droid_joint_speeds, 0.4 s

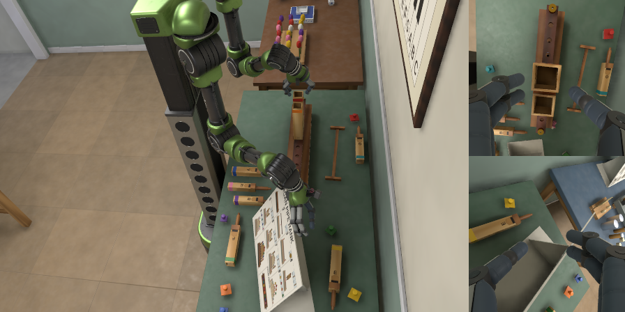R joints 43 -4 118 17 -93 60, 418 -547 298, 26 -65 -71, -40 -74 53, 49, tips 0 -33 145, 12 33 146, -12 33 146. L joints -46 -5 134 -37 -105 -156, 351 63 358, -2 25 -97, 100 1 -2, 56, tips 0 37 145, 12 -36 147, -12 -36 147. Torso joints 783. Base. Camera 458 -1216 1481, -22 62 -76, 98 16 -14

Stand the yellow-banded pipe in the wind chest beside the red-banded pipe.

[-0.21, 0.31, -0.80, -0.12, 0.71, 1.10, 0.61, 0.000, 0.000, 0.000, 0.000, 0.000, 0.000, 0.000, 0.000, 0.000, 0.00, 0.00, 0.00, 0.00, 0.00, 0.00, 0.56, 0.000, 0.000, 0.000, 0.000, 0.000, 0.000, 0.000, 0.000, 0.000, 0.000, 0.000, 0.000, 0.000]
